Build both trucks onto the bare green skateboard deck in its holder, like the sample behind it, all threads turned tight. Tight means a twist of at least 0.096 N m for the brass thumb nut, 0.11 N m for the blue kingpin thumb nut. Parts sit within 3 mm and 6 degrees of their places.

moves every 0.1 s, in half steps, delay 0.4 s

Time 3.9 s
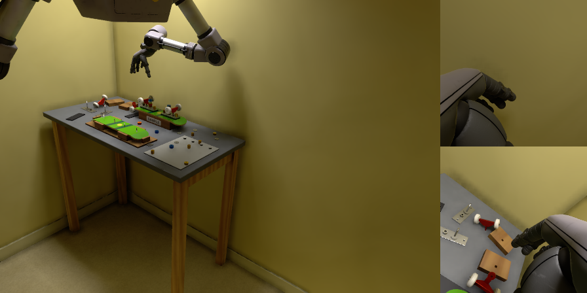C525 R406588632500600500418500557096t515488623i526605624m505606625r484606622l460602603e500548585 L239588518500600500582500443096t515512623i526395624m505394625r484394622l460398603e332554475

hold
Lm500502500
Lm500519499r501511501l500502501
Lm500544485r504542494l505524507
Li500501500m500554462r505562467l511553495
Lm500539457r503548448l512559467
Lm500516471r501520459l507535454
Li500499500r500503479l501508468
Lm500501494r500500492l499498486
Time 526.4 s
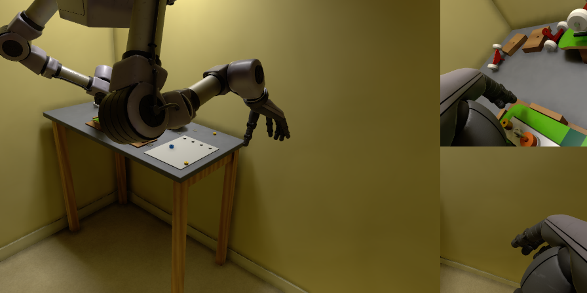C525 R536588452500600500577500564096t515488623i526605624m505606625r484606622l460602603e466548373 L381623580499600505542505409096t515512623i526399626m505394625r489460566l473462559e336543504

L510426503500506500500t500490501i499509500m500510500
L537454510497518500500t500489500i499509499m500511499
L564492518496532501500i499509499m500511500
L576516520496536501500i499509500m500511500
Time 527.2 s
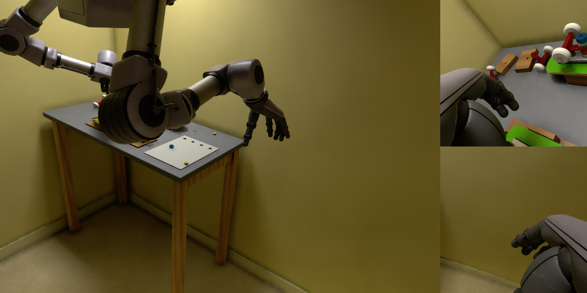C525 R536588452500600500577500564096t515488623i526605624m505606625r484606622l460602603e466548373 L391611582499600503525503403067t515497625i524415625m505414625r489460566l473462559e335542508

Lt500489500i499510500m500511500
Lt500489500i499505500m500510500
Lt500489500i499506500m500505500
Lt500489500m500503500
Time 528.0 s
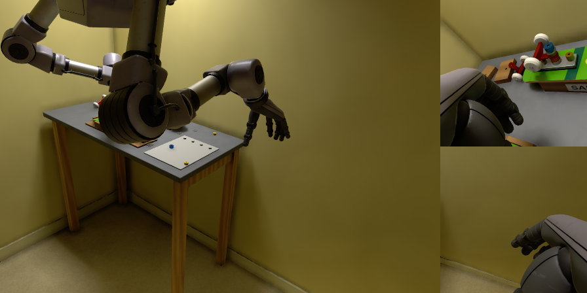C525 R536588452500600500577500564096t515488623i526605624m505606625r484606622l460602603e466548373 L396612584500600503516503401023t515474624i522437626m505437625r489460566l473462559e338546507

Lt500500501m500499500l500500501 B498509532
Lt500496499i500502499m500502499r500500499l500500499 B498514551
Lt500498500i500499500m500499500r500500499l500499500 B498516561
Li500499500m500499500 B497517565
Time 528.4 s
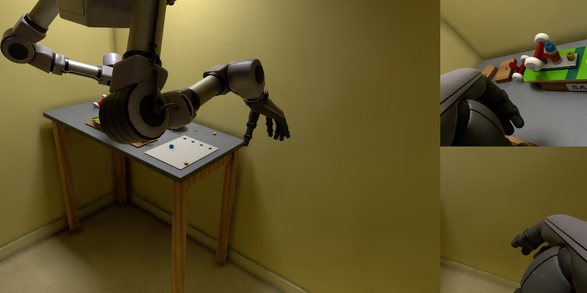C525 R536588453500600500577500564096t515488623i526605624m505606625r484606622l460602603e466548373 L396612584500600503517503401018t515471624i522439625m505439625r489460566l473463559e338546507

Ll500500501 B497516561
B497513550
B499508531
hold
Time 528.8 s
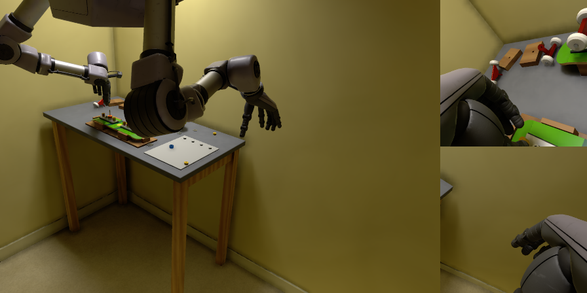C525 R532588475500600500565500576096t515488623i526605624m505606625r484606622l460602603e476548386 L372612581500600503533503406016t515469624i522438625m505438625r489460566l473462559e327546496

hold
hold
hold
hold
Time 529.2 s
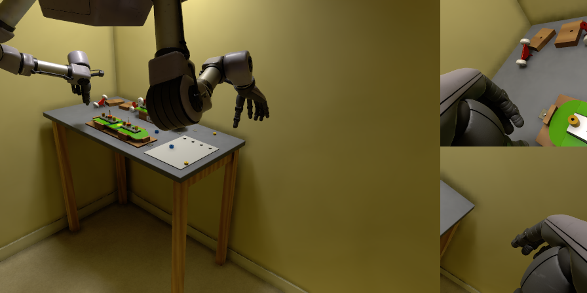C525 R527588489500600500557500582096t515488623i526605624m505606625r484606622l460602603e481548394 L357612578500600503542503409016t515469624i522438625m505438625r489460566l473462560e322546489

L516508509500508500500
L533518520498518501500
L550528531497528499500
L555530535497532499500
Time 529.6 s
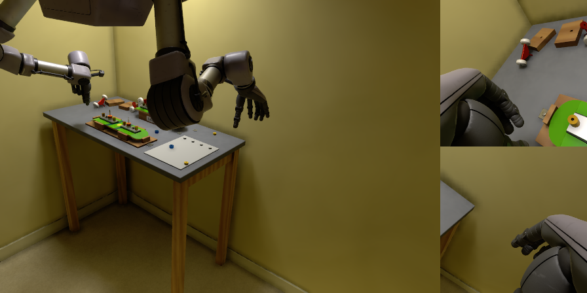C525 R527588488500600500557500582096t515488623i526605624m505606625r484606622l460602603e481548394 L358612578499600503542503409016t515469624i522438625m505438625r489460566l473462560e322546489

L552528532497530499500
L541520525498522501500
L520512514500512500500
hold
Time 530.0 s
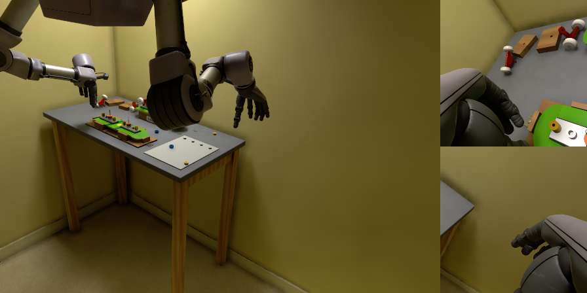C525 R527588488500600500557500582096t515488623i526605624m505606625r484606622l460602603e481548394 L366617583500600501526501403016t515469624i522438625m505438625r489460566l473462560e329552491

hold
hold
L502512499
L502524499
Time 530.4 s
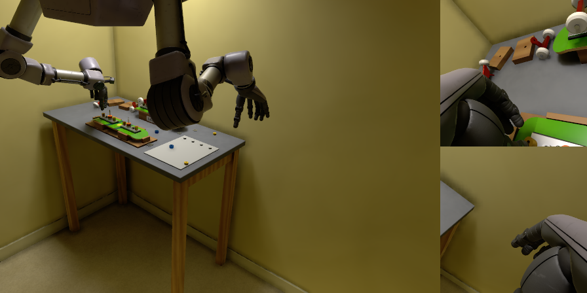C525 R528588489500600500557500582096t515488623i526605624m505606625r484606622l460602603e481548394 L372620587500600500516500401016t515469624i522438625m505438625r489460566l473462560e334556493

L501530497
L500526500
L500522500
L500518500
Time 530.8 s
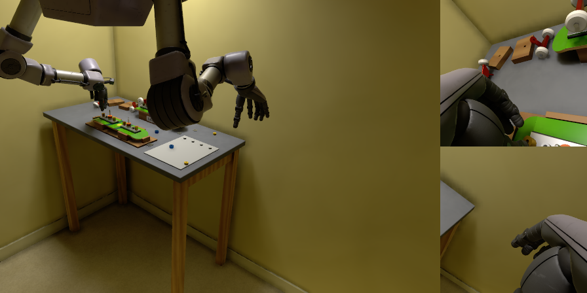C525 R527588488500600500557500582096t515488623i526605624m505606625r484606622l460602603e481548394 L372623587500600500516500401016t515469624i522438625m505438625r489460566l473462560e335556493

hold
hold
hold
hold
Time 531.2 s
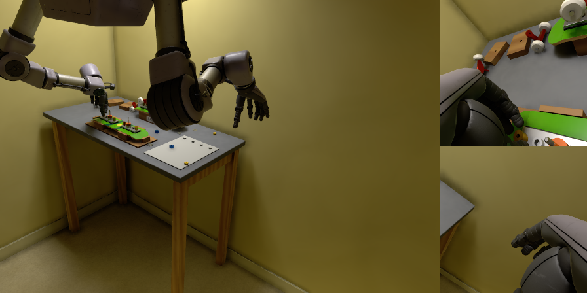C525 R527588489500600500557500582096t515488623i526605624m505606625r484606622l460602603e481548394 L372627586500600501516501401016t515469624i522438625m505438625r489460566l473462560e337557493

L500500500498502501500
Lt500496500i500503500m500503500
L499500503500500500500t500495500i500505500m500504500
Lt500495500m500504500
L500502500i500505500m500504500
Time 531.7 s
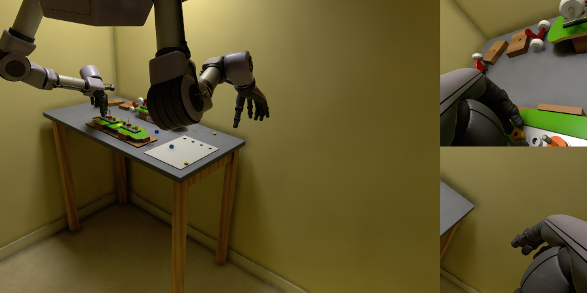C525 R527588489500600500557500582096t515488623i526605624m505606625r484606622l460602603e481548394 L372628586500600500516500401016t515469624i522438625m505438625r489460566l473462560e337557493

Lt500500499i500501500m500504501
Lt500498499i500501499m500499500
Lt501492498i500503499m500501499l500500499
Lt501487497i500506498m500504497r500500497l500500497
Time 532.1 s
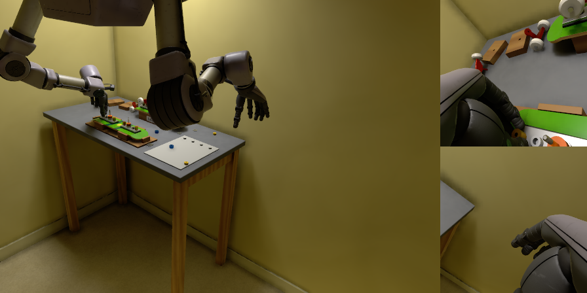C525 R527588489500600500557500582096t515488623i526605624m505606625r484606622l460602603e481548394 L372628587500600500516500401008t515465625i521442626m505442625r489460566l473462560e337557493

Lt501489497
Lr500500497l500500497
Lt501489497i499506498r500500497
Ll500500498
Lm500505498r500500497l500500498
Lt501489496i499507498r500499497l500499498
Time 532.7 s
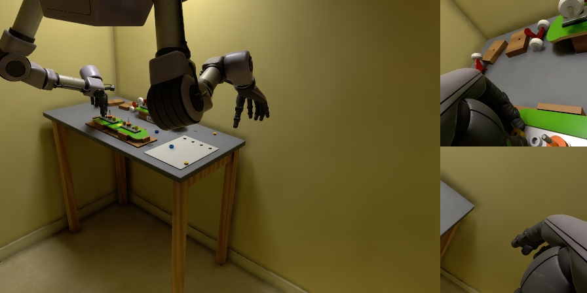C525 R527588488500600500557500582096t515488623i526605624m505606625r484606622l460602603e481548394 L372628586500600500516500401006t515464624i521443625m505443625r489460563l473462557e337557493

Lt501488496l500499498
Lr500499498l500499498
Lr500499498l500499498
hold
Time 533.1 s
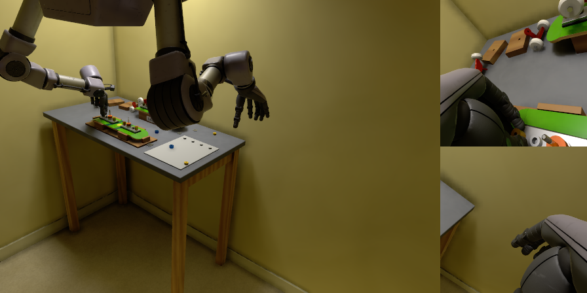C525 R527588488500600500557500582096t515488623i526605624m505606625r484606622l460602603e481548394 L372628586500600500516500401006t515464625i521443625m505443625r489460559l473462554e337557493

Lt502487496r500499499l500499499
L499500503r500499499
Li499508497m500505497
Lt501486495m500506497
hold
Lm500505498
Lt502482493i499509496m500507497r500500501
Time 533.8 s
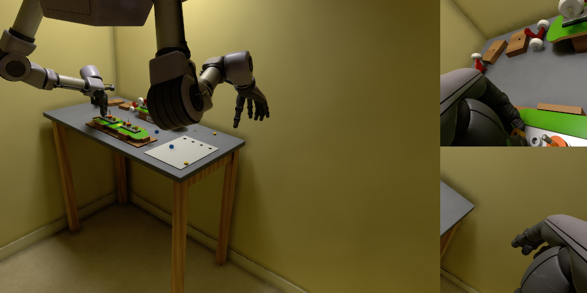C525 R527588488500600500557500582096t515488623i526605624m505606625r484606622l460602603e481548394 L372628586500600500516500401005t515464624i521443626m505443625r488458556l472460551e337557493

Lt504471487i499515494m500512494
Lt505465482i499518492m500515492
hold
hold
L499500503r500500499
hold
L499502503
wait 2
L499502503500502500500
L499502503500510500500
L499502503500518500500
L499502503500522500500
L499502503499522498500
L499502503499524498500
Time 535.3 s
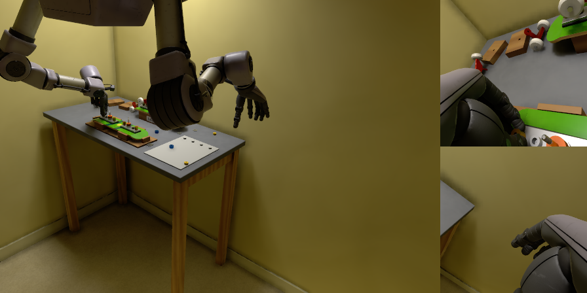C525 R527588488500600500557500582096t515488623i526605624m505606625r484606622l460602603e481548394 L372628587500600500515500401004t515463624i521444625m505444624r488457555l472460551e337557493

L501502502500524500500
L501502502500518500500
L501502502500512500500
L500502500500508500500t501466482i498519491
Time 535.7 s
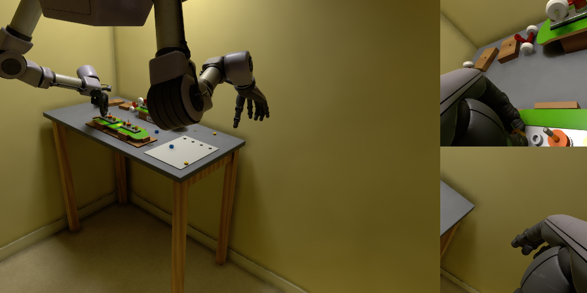C525 R527588488500600500557500582096t515488623i526605624m505606625r484606622l460602603e481548394 L372628587500600500500500400004t517463624i521444625m505445624r488457555l472460551e332555494

L500502500500508500500
L500502500498508501500
L500502500498508501500
L500502500499510498500
